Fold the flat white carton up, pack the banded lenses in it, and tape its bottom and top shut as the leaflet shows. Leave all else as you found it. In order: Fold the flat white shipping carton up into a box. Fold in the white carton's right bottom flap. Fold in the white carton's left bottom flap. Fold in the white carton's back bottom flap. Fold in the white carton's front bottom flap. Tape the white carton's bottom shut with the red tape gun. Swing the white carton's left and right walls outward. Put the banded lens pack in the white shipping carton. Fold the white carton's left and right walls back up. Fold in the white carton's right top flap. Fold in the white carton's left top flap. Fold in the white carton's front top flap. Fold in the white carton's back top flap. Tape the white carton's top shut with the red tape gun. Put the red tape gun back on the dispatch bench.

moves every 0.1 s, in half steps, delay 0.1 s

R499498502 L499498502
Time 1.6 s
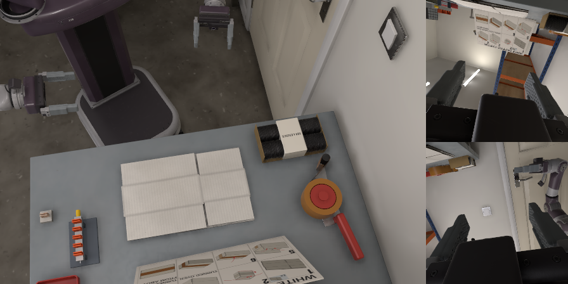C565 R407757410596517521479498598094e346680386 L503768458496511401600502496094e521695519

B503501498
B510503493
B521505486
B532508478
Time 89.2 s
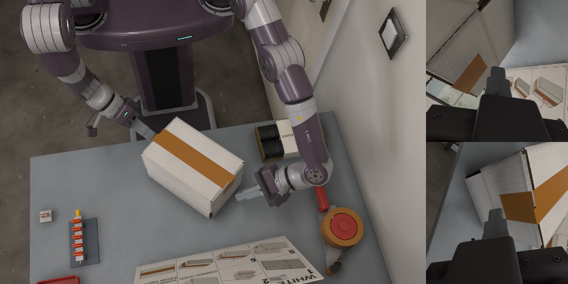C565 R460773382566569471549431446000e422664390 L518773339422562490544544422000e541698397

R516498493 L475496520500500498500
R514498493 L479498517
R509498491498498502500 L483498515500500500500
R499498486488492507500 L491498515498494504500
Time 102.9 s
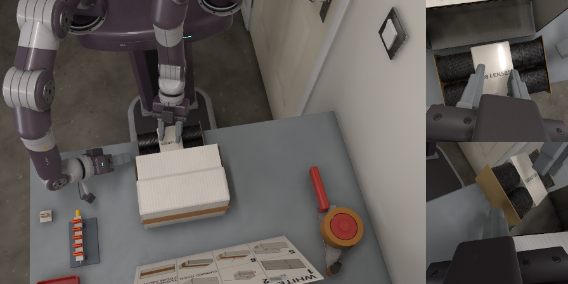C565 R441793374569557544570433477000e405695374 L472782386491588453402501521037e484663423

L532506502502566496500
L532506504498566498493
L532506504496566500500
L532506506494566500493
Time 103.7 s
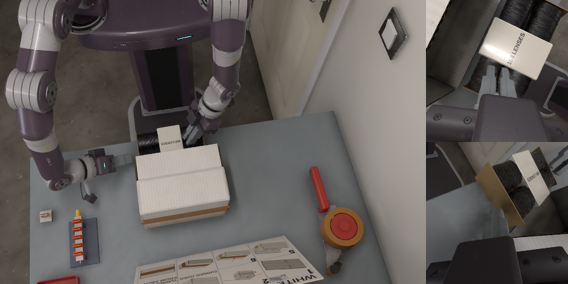C565 R441794374569557544570433477000e405696374 L486784386455586474460507592009e512666411

L532504506481562509500
L532504504479560511495
L534504504477560514500
R500500502 L534504506475560514500
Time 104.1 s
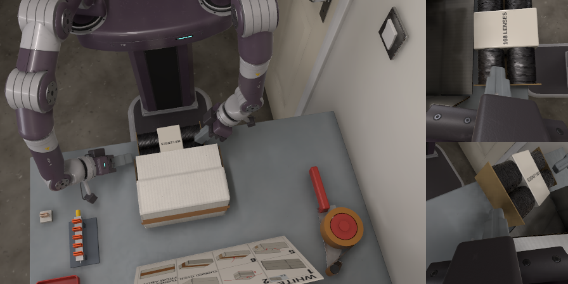C565 R442794374569557544570433477000e405696374 L492785386440579486503520598000e525671406

L534504506473558516500
L532502506471556520500
L532502506469554522500
L534504506467552522500
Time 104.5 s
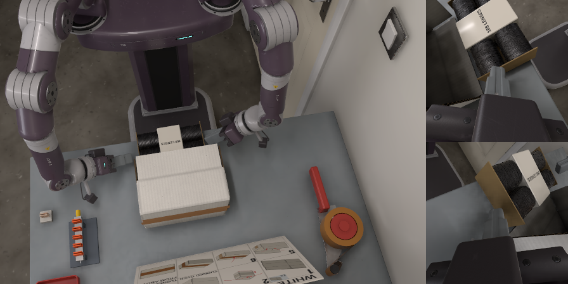C565 R442794374569557544570433477000e405696374 L500786387428569499539541583000e536679404

L532510504468548524500
L526516502471544522500
L510528501481528515500
L496534500490512507500
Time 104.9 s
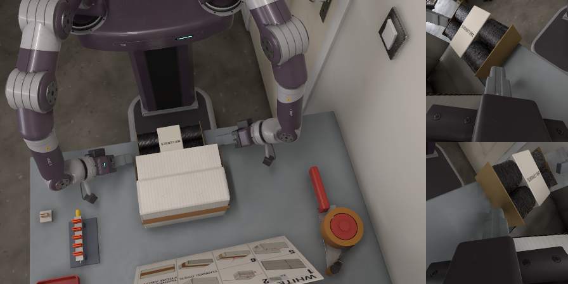C565 R442794374569557544570433477000e405696374 L506788387419557513554565553000e542691403

R500498502500500498500 L492524501
hold
hold
hold
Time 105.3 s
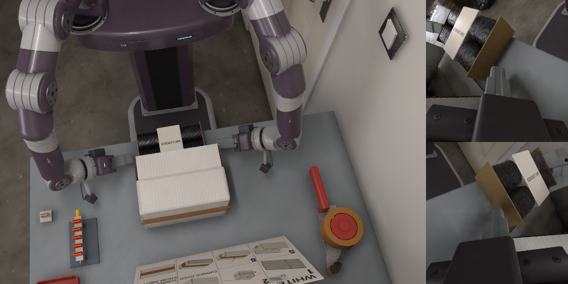C565 R442794374570557544570432477000e405696374 L506793387418555515555569547000e542697403

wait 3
L500500502
hold
hold
L500498500
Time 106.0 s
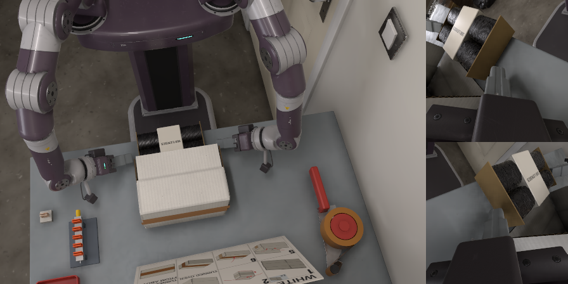C565 R442794374570557544570432477000e405696374 L506793387418556515555568548000e542697403

R502498502 L498498500
R512498503 L482498499
R522498507 L468498496
R522500507 L466498494
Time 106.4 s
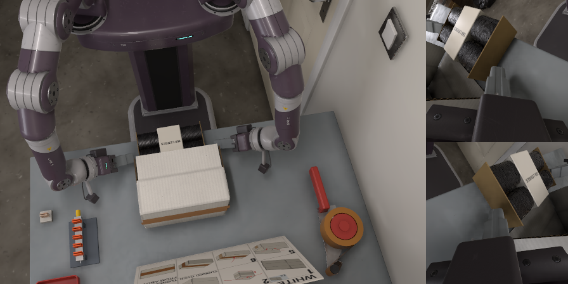C565 R443794375570557544570432477000e406696374 L503793386418556515555568548000e541697402

R518500505 L474498496
R518498505 L478498497
R516496505 L480498499
R510488505 L488490501
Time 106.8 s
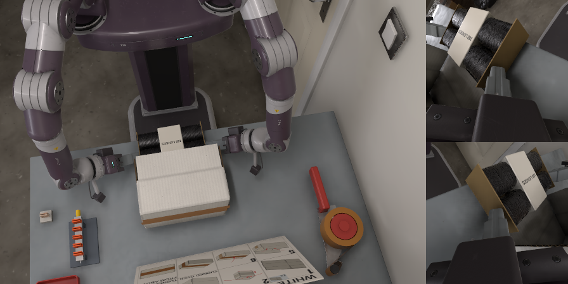C565 R447794375569557544570432477000e409696374 L498793385418556515555568548000e537697401

R508480505 L490480503498500500500
R506474506490500497500 L490474503490500499500
R507474508480500495500 L490474505480500497500
R507474508469500492500 L490474505470500496500
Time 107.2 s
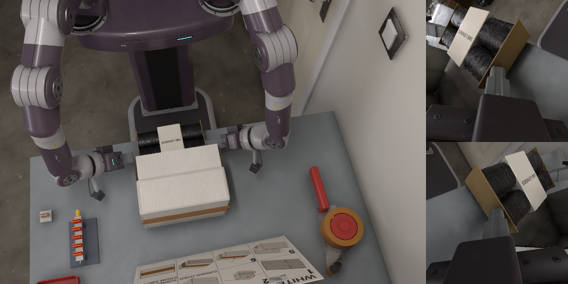C565 R447790375569559541570431481000e409692374 L498790385420558512557569544000e536692401

R507472510463500490500 L490472505462500495500
R509470507459500489500 L490470505458502495500e488456537
R508470505455500489500 L492468505453502493500
R510470503449500487500 L492468501449502491500
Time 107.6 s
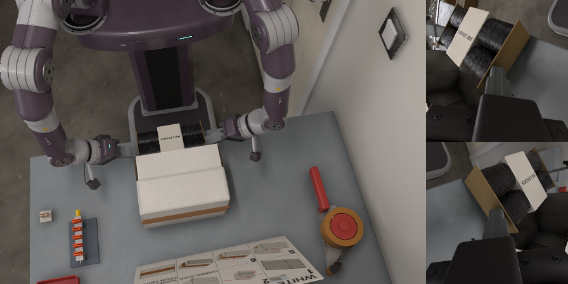C565 R447785375572565523567425502000e408681378 L498785385424564495562575523000e535682407

R510470501445500488500 L492470497445502492500
R510472499445500488500 L492472495445502492500
R512476497445500488500 L493476492443502490500
R514480495443500486500 L493480492443500490500
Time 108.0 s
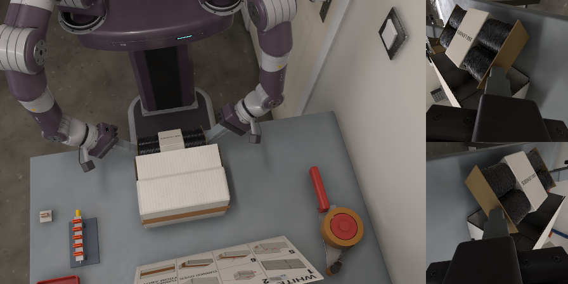C565 R448780374576565497562428531000e405674385 L498779384430564469569573494000e534675416

R514484493443498486500 L493484492441502492500
R512488493445498488500 L493488490443502492500e503526514
R511492491447500487500 L493492488445502492500
R513496491449500487500e496528504 L493496488449502491500e508542495
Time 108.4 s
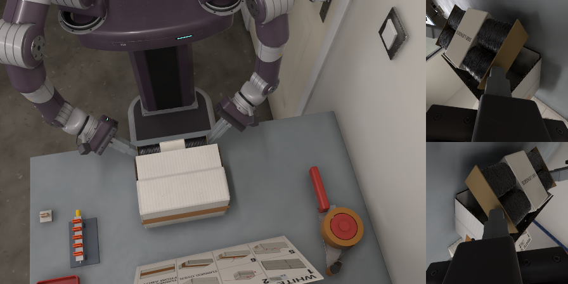C565 R448777372581553473557442558000e402677390 L499777382435552445575558467000e533677423

R513500491451500489500 L495500486451502491500
R513504491457500489500 L495502488457500493500
R513504491463500490500 L495502488462500495500
R513502491471498492500 L495502486472502496500
